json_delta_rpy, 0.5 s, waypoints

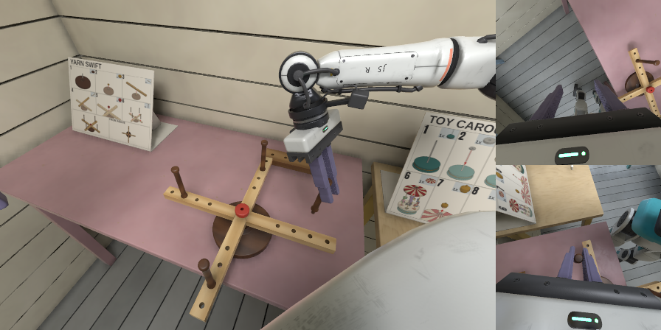R 296 -334 1012, -44 -16 -88, -32 95 -1, 19. L 450 220 1140, -1 0 -100, 29 -96 0, 80. Base. Head -30 45. Camera 141 -40 1378, 61 -35 -71, -50 -87 0

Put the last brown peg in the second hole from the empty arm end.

{"right": {"position": {"x": -42.8, "y": 43.0, "z": -0.2}, "rotation": {"roll": 0.3, "pitch": 1.9, "yaw": -8.6}, "grip": 0.00}, "left": {"position": {"x": 0.0, "y": -0.2, "z": 0.3}}, "head": {"pan": 0.1, "tilt": 0.0}}
